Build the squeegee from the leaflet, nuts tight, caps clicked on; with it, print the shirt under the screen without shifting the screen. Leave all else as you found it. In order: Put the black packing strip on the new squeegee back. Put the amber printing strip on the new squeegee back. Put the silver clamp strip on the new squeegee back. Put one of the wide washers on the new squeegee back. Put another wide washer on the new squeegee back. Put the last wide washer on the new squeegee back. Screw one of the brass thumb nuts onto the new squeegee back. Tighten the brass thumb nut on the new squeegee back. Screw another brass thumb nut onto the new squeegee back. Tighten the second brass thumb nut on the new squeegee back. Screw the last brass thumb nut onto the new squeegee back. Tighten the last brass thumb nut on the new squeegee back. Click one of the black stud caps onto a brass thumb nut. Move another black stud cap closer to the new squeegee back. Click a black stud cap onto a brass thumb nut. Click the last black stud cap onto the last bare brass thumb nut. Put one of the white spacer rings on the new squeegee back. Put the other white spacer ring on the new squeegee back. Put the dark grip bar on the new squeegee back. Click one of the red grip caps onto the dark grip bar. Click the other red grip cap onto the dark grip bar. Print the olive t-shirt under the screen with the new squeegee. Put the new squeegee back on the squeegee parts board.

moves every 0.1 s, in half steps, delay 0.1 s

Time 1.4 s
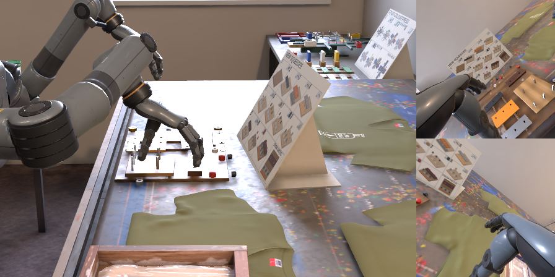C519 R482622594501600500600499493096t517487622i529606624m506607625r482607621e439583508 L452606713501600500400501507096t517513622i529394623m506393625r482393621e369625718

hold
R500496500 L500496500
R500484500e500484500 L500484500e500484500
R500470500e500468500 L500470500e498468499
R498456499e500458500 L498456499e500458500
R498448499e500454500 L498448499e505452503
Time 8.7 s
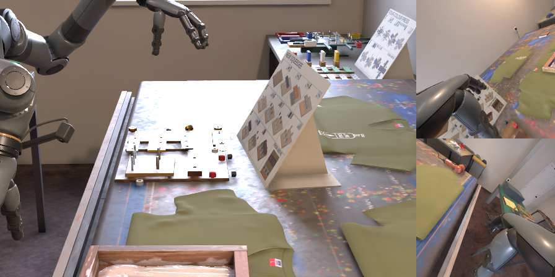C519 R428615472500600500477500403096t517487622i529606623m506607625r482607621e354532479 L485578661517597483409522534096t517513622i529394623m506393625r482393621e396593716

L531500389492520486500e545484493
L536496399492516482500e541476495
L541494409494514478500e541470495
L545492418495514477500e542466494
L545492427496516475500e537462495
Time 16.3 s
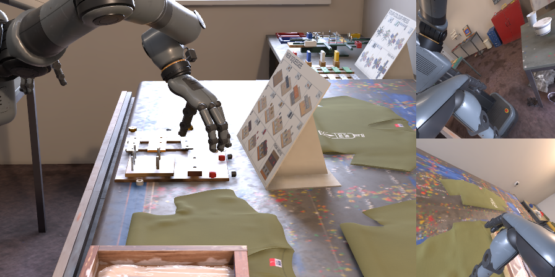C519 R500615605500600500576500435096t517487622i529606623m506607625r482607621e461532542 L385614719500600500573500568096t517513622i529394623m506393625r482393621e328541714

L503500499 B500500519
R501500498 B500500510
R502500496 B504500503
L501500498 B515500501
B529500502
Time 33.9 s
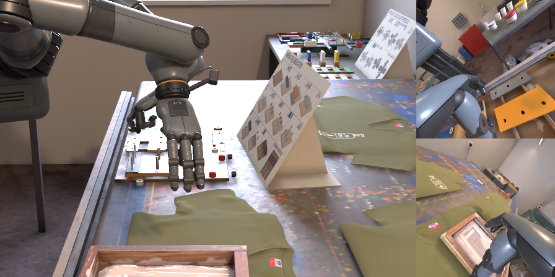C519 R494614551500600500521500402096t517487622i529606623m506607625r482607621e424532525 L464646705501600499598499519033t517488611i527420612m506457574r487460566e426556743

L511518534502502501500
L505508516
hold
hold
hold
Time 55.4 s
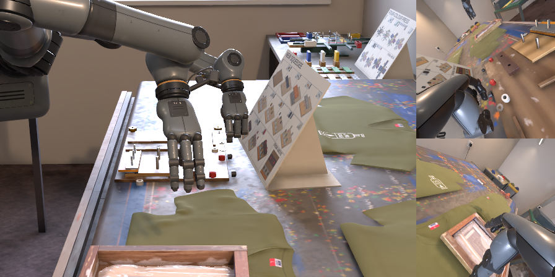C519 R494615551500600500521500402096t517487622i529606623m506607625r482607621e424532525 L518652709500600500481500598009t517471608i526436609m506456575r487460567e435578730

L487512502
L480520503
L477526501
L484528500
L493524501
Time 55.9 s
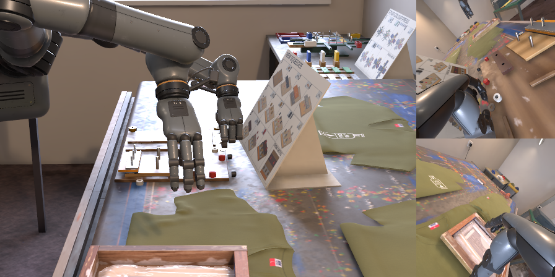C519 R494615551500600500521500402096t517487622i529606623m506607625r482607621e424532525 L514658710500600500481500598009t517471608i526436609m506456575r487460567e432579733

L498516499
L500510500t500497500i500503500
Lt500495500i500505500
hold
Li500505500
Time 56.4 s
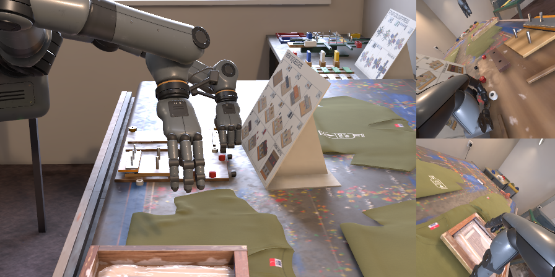C519 R494615551500600500521500402096t517487622i529606623m506607625r482607621e424532525 L514660710500600500481500598003t517468608i525439609m506456575r487460567e432581732

Lt500503500i500501500
L500502500t500500499i500502499m500500499r500500499
Lt501498498i500503498m500500497r500500497
Lt501496498i500504498
Lm500500497r500500497
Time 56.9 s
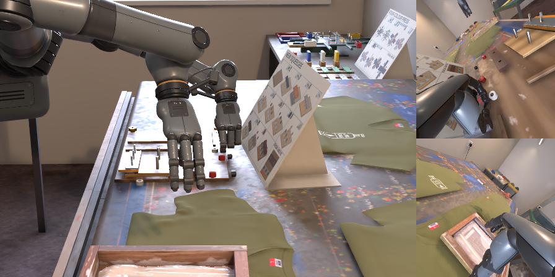C519 R494615551500600500521500402096t517487622i529606623m506607625r482607621e424532525 L514660710500600500481500598004t517469607i525441609m506456573r487460565e432581732

Lt500496499m500500497r500500497
Lm500500497r500500497
L500500500m500500497r500500497
L500498500
L498492499m500500497r500499498
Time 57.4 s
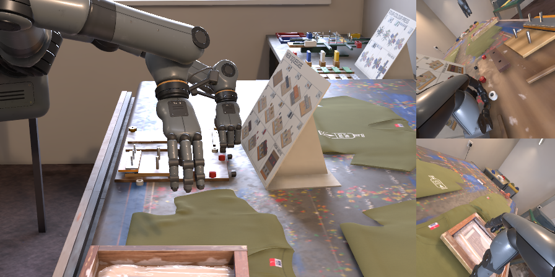C519 R494615551500600500521500402096t517487622i529606623m506607625r482607621e424532525 L514660710500600500481500598004t517469607i525441609m506456569r487460560e432581732

L492480493500504500500
L481468485500510500500e492460523
L459458466500518500500m500500498r500499499
L440454451499526502500
L428454440499534502500
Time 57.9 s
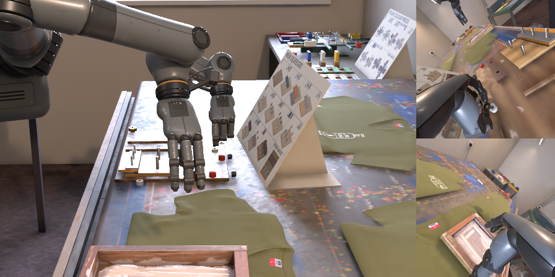C519 R494615551500600500521500402096t517487622i529606623m506607625r482607621e424532525 L505652703500600500494500600004t517469608i525441609m506456565r487458559e429570740

L424460435499536502500
L421468431499538502500
L418476429499540502500
L414484428497540501500
L416488428497540501500
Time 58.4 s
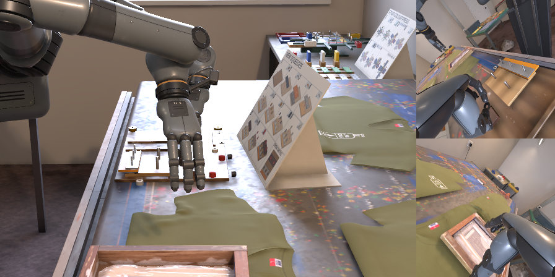C519 R494615551500600500521500402096t517487622i529606623m506607625r482607621e424532525 L483644686501600500528500596004t517469608i525441609m506456565r487458558e425560744

L419492432499538502500e507478492
L424498435499538502500e510480490
L426506439499536502500e515492485
L432510442499532502500e515502485
Re500500500 L439512448500528500500
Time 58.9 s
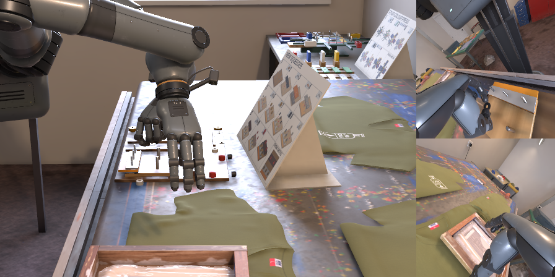C519 R494615551500600500521500402096t517487622i529606623m506607625r482607621e424533525 L463644669500600500558500581004t517469608i525441609m506456565r487458558e427556742

L448508458500524500500
L467506473499516502500
L483504486499508502500
hold
L498500499
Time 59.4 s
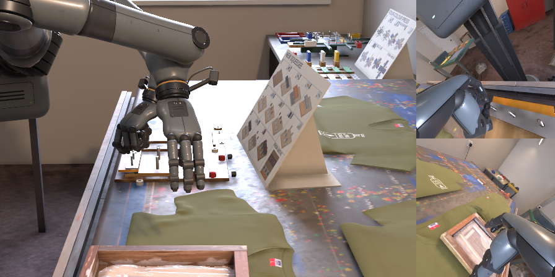C519 R494615551500600500521500402096t517487622i529606623m506607625r482607621e424532525 L455646662500600500568500573004t517469608i525441609m506456565r487458558e430556739

hold
hold
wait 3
L497504501504500497500
L496508500505500496500
L496508498505500496500
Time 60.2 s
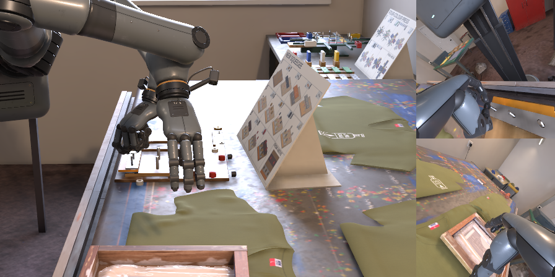C519 R494615551500600500521500402096t517487622i529606623m506607625r482607621e424532525 L454646663501600501568498573004t517469608i525441609m506456565r487458558e430556738

L498508499504500497500
hold
hold
hold
hold
hold
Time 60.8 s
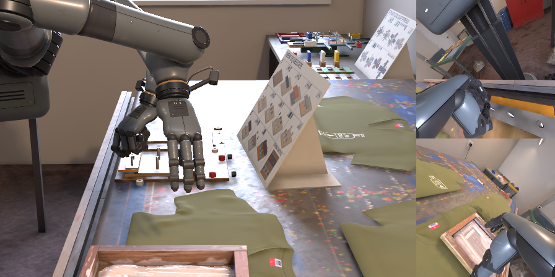C519 R494615551500600500521500402096t517487622i529606623m506607625r482607621e424532525 L454648662503600503568496573004t517469608i525441609m506456565r487458558e431556738

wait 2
L497502501
L497504501
L498506499
L500506500
L500506500
L500504500
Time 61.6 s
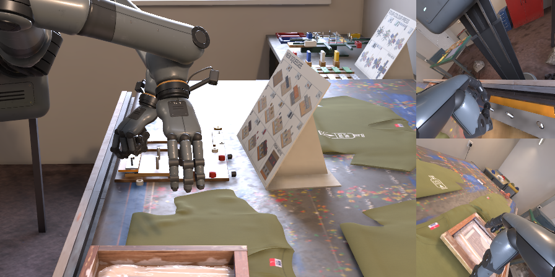C519 R494615551500600500521500402096t517487622i529606623m506607625r482607621e424532525 L454649663503600503568496573004t517469608i525441609m506456565r487458558e431557738

hold
hold
L500506500
L500512500
L500520500
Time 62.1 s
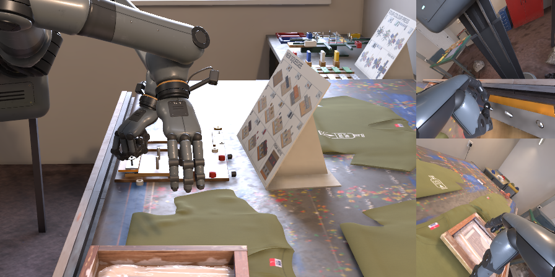C519 R494615551500600500521500402096t517487622i529606623m506607625r482607621e424532525 L454651662503600503568496573004t517469608i525441609m506456565r487458558e431558737

L500524500t501497498i500503499
L500518500t500499500i500501500
L500508500t500501500i500499500
Lt500502500
Lt500503500i500497500
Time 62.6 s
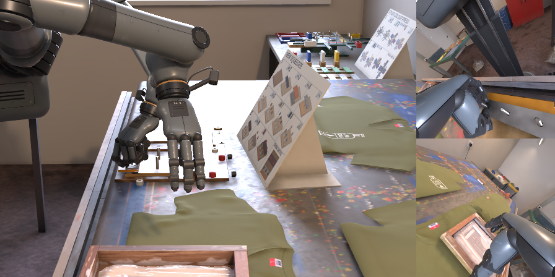C519 R494615551500600500521500402096t517487622i529606623m506607625r482607621e424532525 L454654662503600503568496573005t517469608i525441608m506456565r487458558e432560737

Lt500503500i500496500
hold
Li500497500
Li500498501
L500494500
L501478503
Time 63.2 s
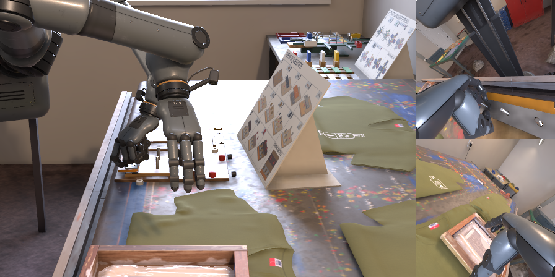C519 R494615551500600500521500402096t517487622i529606623m506607625r482607621e424532525 L454654662503600503568496573010t517472607i525436609m506456565r487458558e432560737

L505462507499498497500i500499500m500500503r500501502
L517446519499492497500m500500506r500501505
L530430533499488497500m500501507r500501505
L544422549496484498500m500500506r500501505
L556424560497478496500m500500504r500501504
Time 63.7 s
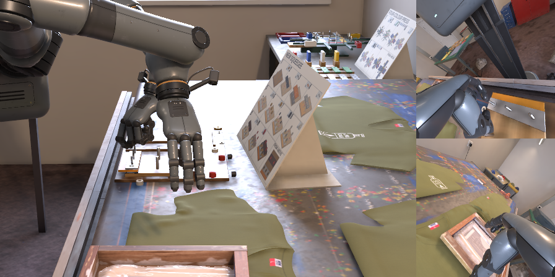C519 R494615551500600500521500402096t517487622i529606623m506607625r482607621e424532525 L460638669505600502562495578010t517472607i526435609m506457572r487459564e425551743

L565444573497474496500t500499500
L574466582496472495500
L578488586496470495500m500500501
L583498589497468494500
L582500591495468493500
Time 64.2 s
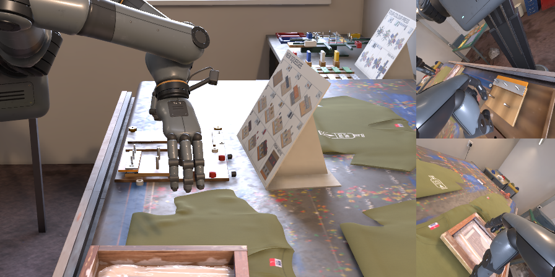C519 R494615551500600500521500402096t517487622i529606623m506607625r482607621e424532525 L481630690509600500539497592009t517471607i526435609m506456575r487460566e418551749

L581502593494468494500
L580504590494468494500
L578508586496468495500
L569524577497472494500
L560542565497476494500
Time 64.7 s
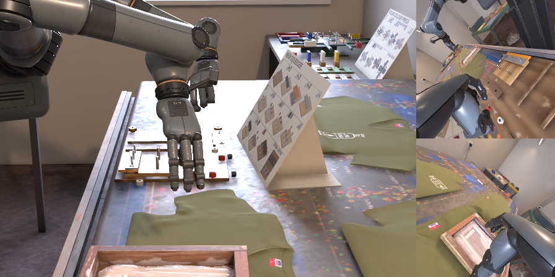C519 R494615551500600500521500402096t517487622i529606623m506607625r482607621e424532525 L502632713514599497511501599009t517471607i526435609m506456575r487460566e420559748

L551560553497480496500
L542572544497484496500
L535572535497486496500
L529562530499488497500
L520540518499492497500
